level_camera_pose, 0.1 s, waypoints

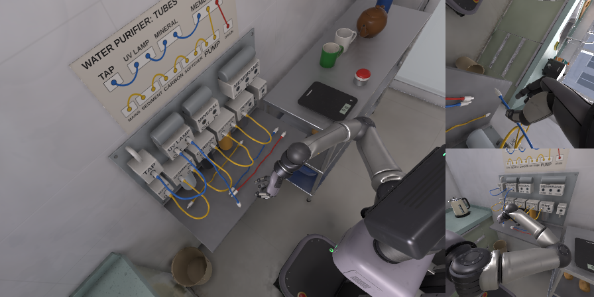R 0 827 327, -78 59 22, -5 28 -96, 16, tips 13 19 104, 12 59 106, 6 37 63, -8 34 55. Base. Camera 1786, -13 85 51, 99 15 0
R500707332422559522495528404016t500500500i500500500m500500500r500500500 B500500500

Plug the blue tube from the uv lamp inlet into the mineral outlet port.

R498715328429568518486512402015t500501499i501500500
